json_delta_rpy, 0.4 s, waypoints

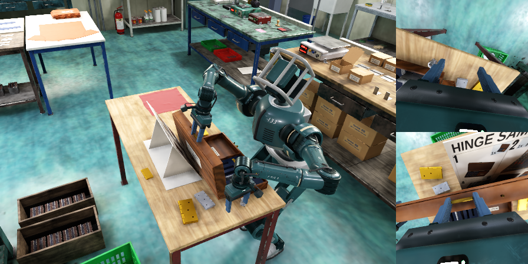R 501 11 278, 21 0 -98, 0 -100 0, 50. L 463 325 132, 0 -1 -100, 99 12 0, 77. Base. Camera 965 970 1066, -36 -73 -58, -90 43 2

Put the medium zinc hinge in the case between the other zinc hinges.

{"right": {"position": {"x": -22.5, "y": 0.2, "z": 5.5}, "rotation": {"roll": 0.0, "pitch": 2.1, "yaw": 0.0}, "grip": 0.41}, "left": {"position": {"x": 0.3, "y": 0.1, "z": -0.3}}, "base": {"forward": -0.1, "left": 0.0, "turn_left": 0.0}}
